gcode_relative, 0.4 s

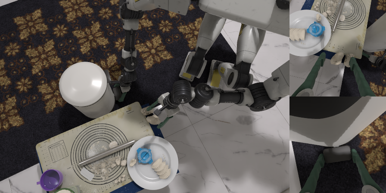R 381 -506 49, 22 -27 -94, -78 -63 0, 94. L 520 -215 356, 34 -28 -90, -64 -77 0, 86. Camera 730 -209 1330, -29 -9 -95, -34 94 1

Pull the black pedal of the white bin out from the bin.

T1 G91 G1 X-48.5 Y56.4 Z0.0 A0.0 B0.0 C0.0 S84.2
T2 G91 G1 X0.0 Y-0.5 Z-0.7 A0.0 B-0.1 C-0.2 S86.5
